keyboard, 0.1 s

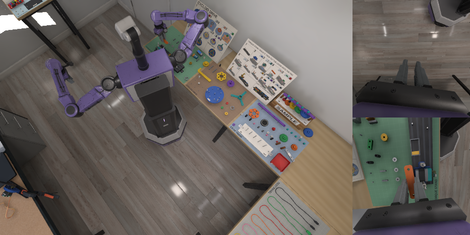R -150 1252 1084, 15 98 -13, -68 1 -73, 19. L -851 1246 717, 0 100 0, 51 0 -86, 21. Base. Camera 1374, -3 95 31, 100 4 0

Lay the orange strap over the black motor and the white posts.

R> a1 s1 x9
